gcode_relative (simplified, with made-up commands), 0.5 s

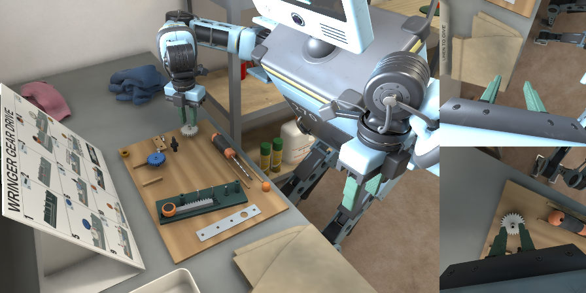R 385 -272 860, 0 0 -100, -52 86 0, 25. L 364 311 1027, 0 0 -100, -100 0 0, 48. Base. Camera 766 516 1466, -41 -66 -64, -83 56 -4

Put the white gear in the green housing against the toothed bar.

T1 G91 G1 X-0.1 Y-0.1 Z-16.6
